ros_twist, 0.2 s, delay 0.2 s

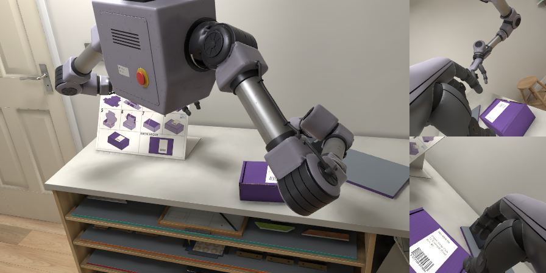R 319 -202 202, 18 24 -95, 59 75 30, 37, tips 15 21 125, 23 73 126, 5 73 125, -11 40 66, -27 38 59. L 229 166 260, 5 -57 -82, -8 81 -58, 38, tips 15 -10 124, 24 -82 126, 5 -44 74, -11 -40 66, -27 -38 60. Base. Camera -575 -853 829, 56 68 -47, 74 -67 -9

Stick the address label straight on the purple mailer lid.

right_twist: {linear: {x: -0.004, y: -0.075, z: 0.079}, angular: {x: 0.12, y: -0.08, z: 0.33}}
right_gripper: {position: 0.069}
right_thumb: {thumb_x: 0.000, thumb_y: -0.040, thumb_z: 0.000}
right_index: {index_x: 0.003, index_y: 0.036, index_z: 0.000}
right_middle: {middle_x: 0.000, middle_y: 0.036, middle_z: 0.000}
right_ring: {ring_x: 0.000, ring_y: 0.000, ring_z: 0.000}
right_little: {little_x: 0.000, little_y: 0.000, little_z: 0.000}
left_twist: {linear: {x: 0.000, y: 0.000, z: 0.000}, angular: {x: 0.00, y: 0.00, z: 0.00}}
left_gripper: {position: 0.038}
left_thumb: {thumb_x: 0.000, thumb_y: 0.000, thumb_z: 0.000}
left_index: {index_x: 0.000, index_y: 0.000, index_z: 0.000}
left_middle: {middle_x: 0.000, middle_y: 0.000, middle_z: 0.000}
left_ring: {ring_x: 0.000, ring_y: 0.000, ring_z: 0.000}
left_little: {little_x: 0.000, little_y: 0.000, little_z: 0.000}
cmd_vel: {linear: {x: 0.000, y: 0.000}, angular: {z: 0.00}}
